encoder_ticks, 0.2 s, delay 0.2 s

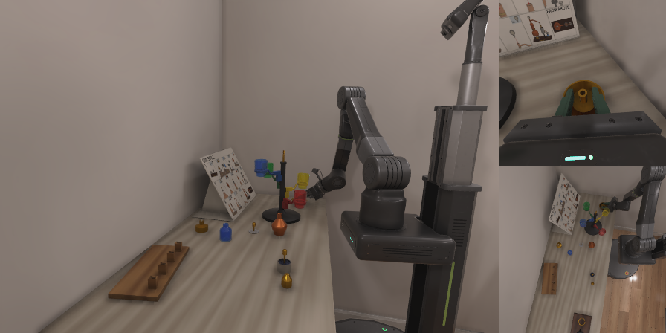R joints 81 58 101 110 46 24, 307 -436 27, 75 -36 -56, -43 -90 0, 34. Torso joints 438. Base. Camera 447 1009 450, 8 -98 -18, -100 -9 2
2965,2706,3198,3295,2571,2322,34,438,0,0,2048

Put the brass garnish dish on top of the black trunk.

2965,2705,3199,3295,2571,2321,0,438,0,0,2048
